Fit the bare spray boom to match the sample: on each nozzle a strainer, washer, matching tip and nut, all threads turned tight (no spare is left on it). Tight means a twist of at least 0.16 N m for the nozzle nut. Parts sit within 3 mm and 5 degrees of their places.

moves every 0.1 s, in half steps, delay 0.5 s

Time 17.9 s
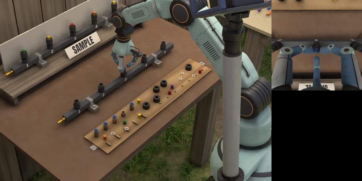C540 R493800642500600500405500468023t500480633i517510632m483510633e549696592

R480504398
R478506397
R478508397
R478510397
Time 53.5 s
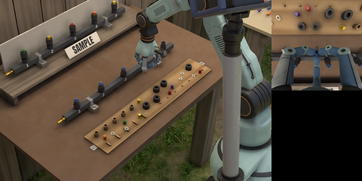C540 R519797643500600499405500468010t500487632i511507632m489507632e564684590

R536488599t500503498i497497498m502498499
R534492593
R530494583
R524498567
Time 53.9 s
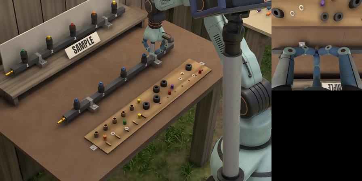C540 R527794662500600499405500468010t500487632i511507632m489507632e566688598

R517502546
R511506528
R505506514
R502504506
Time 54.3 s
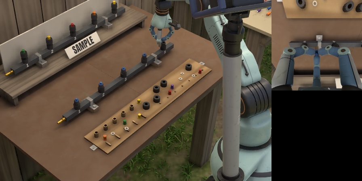C540 R535792684500600499405500468010t500487632i511507632m489507632e568698610

hold
R500502500
hold
hold
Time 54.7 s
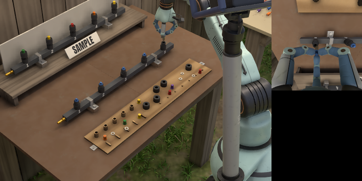C540 R539792695500600499405500468010t500487632i511507632m489507632e570707617

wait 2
R498510501
R498518501
R498522501
R500516500i498496498
R500508500
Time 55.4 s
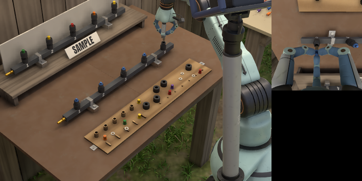C540 R539793695500600500405500468010t500487632i511507632m489507632e570707617

hold
hold
R500514500
R500528500
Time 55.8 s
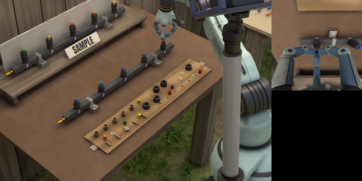C540 R539797695500600500405500468010t500487632i512506632m489507632e569709618

R500530500
R499524498
R500514500
R500504500
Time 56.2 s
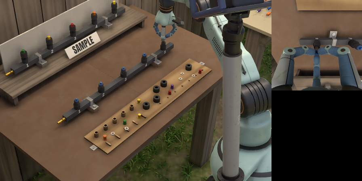C540 R539798695500600500405500468010t500487632i512505632m489506632e569709618

Ri496499498m503497498
hold
Rt500502499i497499499m502498499
Rt500501500i499500500m501500500
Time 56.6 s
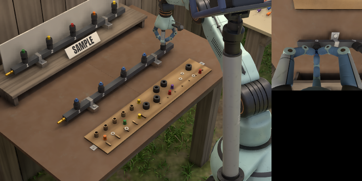C540 R539803695500600500405500468010t500487632i512505632m488506632e569711619

Rt500499500i501500500m499501500
Rt500496500i503501500m497502500
Rt500494500i505503500m495503500
Ri505504500
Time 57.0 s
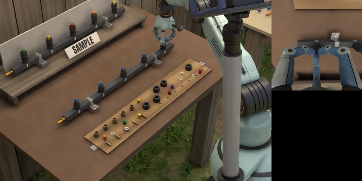C540 R539803695500600500405500468010t500487632i512505632m488506632e569711619

Rt500497500m497502500
hold
Ri500502500m499501500
R500494500
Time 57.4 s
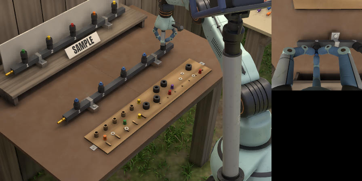C540 R539803695500600500405500468016t500483632i514506632m486507632e569711619

R502486499500502500500
R506480495500516500500
R514478485500530500500i500500501
R528484468500538500500
R543494452500538500500
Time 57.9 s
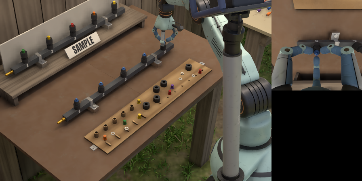C540 R539803695500600500405500468023t500481632i517509632m483509632e569711619

R550506442500538500500
R553514440498538501500
R553520440498538501500
R553522440499538498500
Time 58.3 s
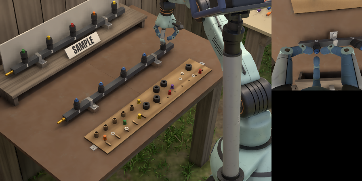C540 R541799693500600500402500482024t500480632i517510632m482510633e571705616

R553524440499538498500
R552524441499536498500
R552524441499538498500
R550524442499538498500
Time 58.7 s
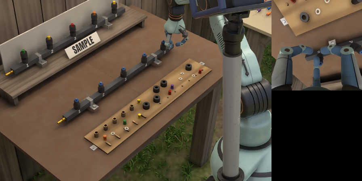C540 R550800682499600500400499508024t500480632i517510633m482510633e574695610

R543524452500536500500
R537524460500534500500
R523520475499520498500
R511516488
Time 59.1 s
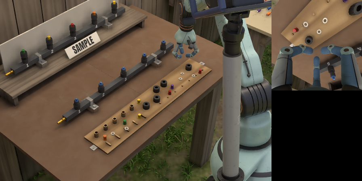C540 R562805669500600500406500535024t500480632i517510633m482510633e578687604

R505510496
hold
R500502500
hold
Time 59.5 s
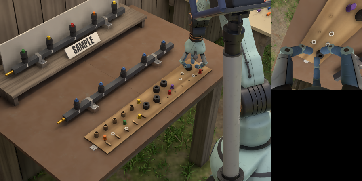C540 R572811657500600500421500561024t500480632i517510633m482510633e582683600

hold
hold
R500512500
R499524498
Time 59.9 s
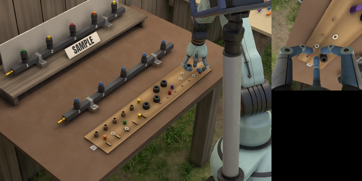C540 R573812656500600500421500562024t500480632i517510633m482510633e582683601

R499536498
R500542500
R500534500
R498520501
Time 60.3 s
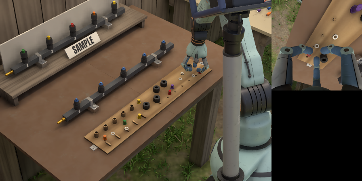C540 R573813656500600500421500562024t500480632i517510633m482510633e582683601

R500510500
hold
hold
Rt500504500i496498500m504498500
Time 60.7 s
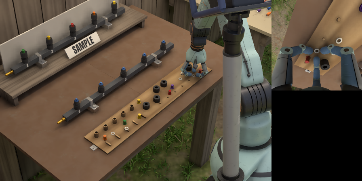C540 R573821656500600500421500562024t500480632i517510633m482510633e580688606

hold
Rt500504500i496498500
Rt500503501i496498501m504498501
Rt500503501i497498501m504498501
Rt500501499i497498498m504498498
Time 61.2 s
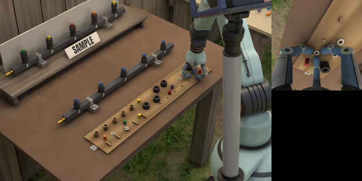C540 R572822656500600500421500561023t500481632i517510632m483510632e580689606

Rt500506496i491494493m509495493
Rt500503497i495497496m505497496
R500500500t500503499i497498498m503498498
R500496500i496498498
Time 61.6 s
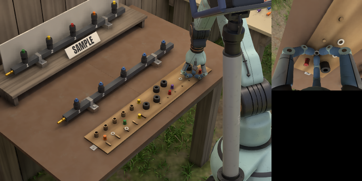C540 R573822656500600500421500561013t500486632i512507632m487507632e580689606

R500490500t500504498i495497497m504497497
R500484500m505497497
R495478504500492500500t500505497i494496496
R489472512500478500500m506496496
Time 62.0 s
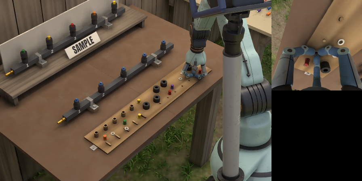C540 R573822656500600500421500561010t500486631i511507632m489507631e580689606

R476464527500466500500t500506496i492495495m507495495
R462460541498462501500i492495494
R454458554500462500500t500507495i491494493m508495494
R450460558500464500500t500507496i492495494
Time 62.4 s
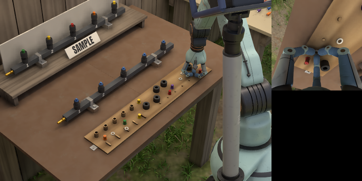C540 R573820656500600500421500561010t500486632i511506632m489506632e580687605

R447460560500462500500m507495495
R447462560501462502500t500506496
R447464560501462502500
R447464560500462500500i493495495
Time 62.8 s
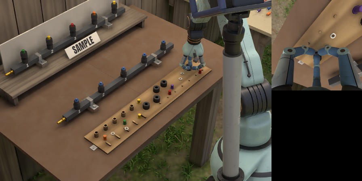C540 R568813661500600500410500543010t500486632i511506632m489506632e580687604

R448466559500464500500m506496495
R450468558501464502500
R454474551501464502500t500505496m506496496
R463482543501466502500i494496495
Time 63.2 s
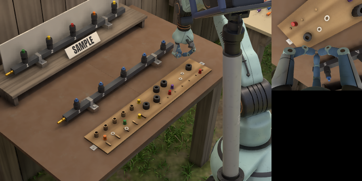C540 R555803676500600500401500513010t500486632i511506632m489506632e575693608

R474490531501476502500
R483500520
R491504511500498500500
R495504504
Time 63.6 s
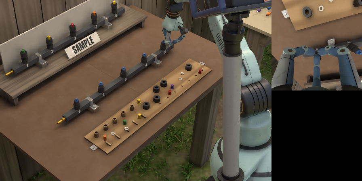C540 R544796689500600500401500485010t500486632i511506632m489506632e571702614

R500504500
hold
hold
hold
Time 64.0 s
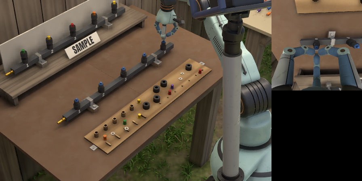C540 R539795695500600500404500471010t500486632i511506632m489506632e570708618

hold
hold
R498510501
R497520500
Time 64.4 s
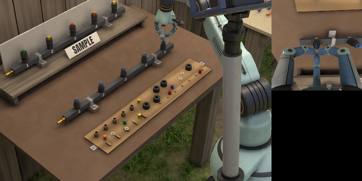C540 R539795695500600500404500471010t500486632i511506632m489506632e569708618

R497524500
R498524501
R500522500
R500516500
R500508500
hold
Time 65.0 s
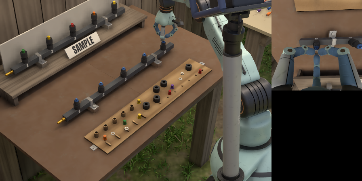C540 R539797695500600500404500471010t500486632i511506632m489506632e569709618

hold
hold
Rm505495496
Rt500502498i497498498m502498498
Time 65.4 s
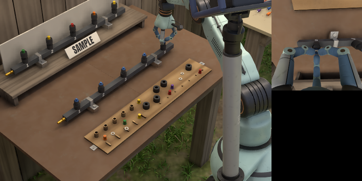C540 R539802695500600499404500471010t500486632i511506632m489506632e569711619

Rt500499500i501500500m499500500
Rt500497500i502501500m498502500
Rt500495500i504503500m496503500
Rt500495500i506503500m495503500
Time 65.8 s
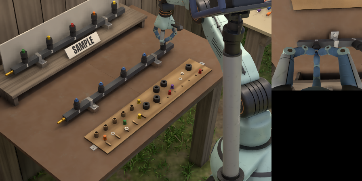C540 R539802695500600500404500471010t500486632i511506632m489506632e569711619

Ri505503501m496502501
Rm497502501
Rt500499501
R500496500
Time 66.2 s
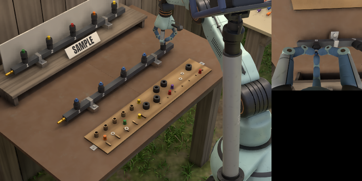C540 R539802695500600500404500471014t500483632i512507632m487507632e569711619

R500488500
R503480495500508500500
R508476485500518500500
R522484465500524500500
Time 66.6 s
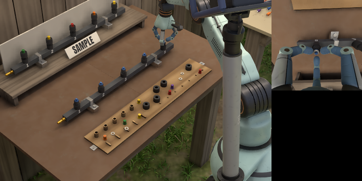C540 R539802695500600500404500471023t500480632i517510632m483510632e569711619

R535498443500526500500
R547516424500526500500
R554530416500526500500
R555538414499526498500
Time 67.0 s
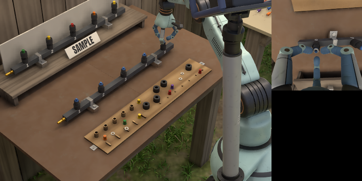C540 R539798694500600500403500477024t500480633i517510633m483510633e569708617

R554540416499526498500
R544536426499526498500
R536532441497526500500
R524528460497518500500
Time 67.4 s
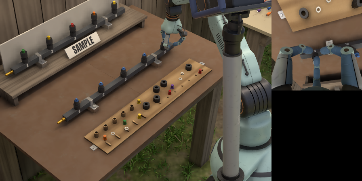C540 R548801679500600501400500496024t500480633i517510633m483510633e573693608

R514524477
R506514492
R502506499500500500500
R500502500
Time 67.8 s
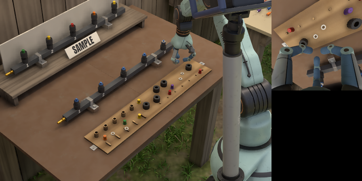C540 R558809663500600500401500516024t500480633i517510633m483510633e576686602

hold
hold
R500514500
R500528500
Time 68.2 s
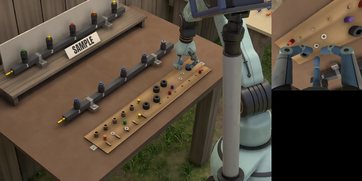C540 R560812660500600500402500519024t500480633i517510633m483510633e577686602

R500538500
R500542500
R500534500
R500522500
R500510500
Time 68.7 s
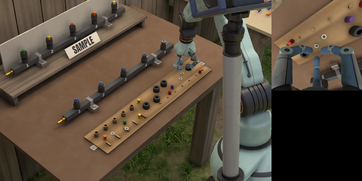C540 R560814660500600500402500519024t500480633i517510633m483510633e576688604

hold
hold
Rt500505500i496498500m504497500
hold
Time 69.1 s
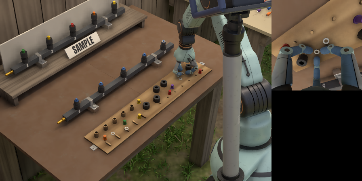C540 R560822660500600500402500519024t500480633i517510633m483510633e575692607

Ri496498500
Rt500503501i496498501m504498501
Rt500503501i497498501
Rt500502499i496498498m504498498
Rt500505497i493496495m507496495
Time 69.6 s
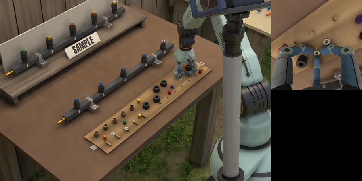C540 R560822660500600500402500519020t500482632i516509632m484509632e575692607

Rt500502498i497498497m503498497
R500502500i497498498m503498498
R500498500
R500492500i496497498m504497498
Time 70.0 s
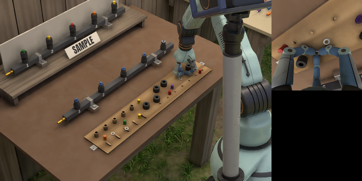C540 R560822660500600500402500519011t500486632i512507632m488507632e575692607

R500486500t500503498i496497497m504497497
R496476501500494500500t500504498i495496497m505496497
R484470503500486500500i494496496m506496496
R466462506500480500500t500505497i494496495
R443454510500476500500i493495495m507496495
R425448515500474500500t500506496i492495494m508495494
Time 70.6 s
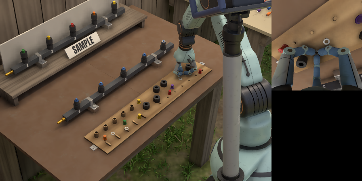C540 R560821660500600500402500519010t500486632i511507632m489506632e575691607

R415448516500476500500t500507496
R413452516500476500500
R411454517500476500500
R415456516500476500500
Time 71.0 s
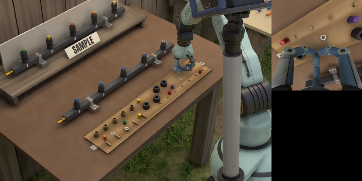C540 R557815661500600500401500510010t500486632i511506632m489506632e574689604

R421460516501476502500
R431468513500478503500t500506496i493495495m507495495
R445478511498480501500
R461488507500484500500
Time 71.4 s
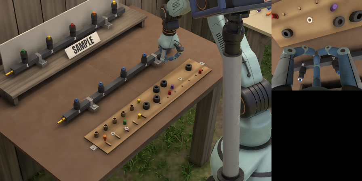C540 R537803665500600500401500490010t500486632i511506632m489506632e567690602

R474500504
R487504503m506495495
R497506503
hold
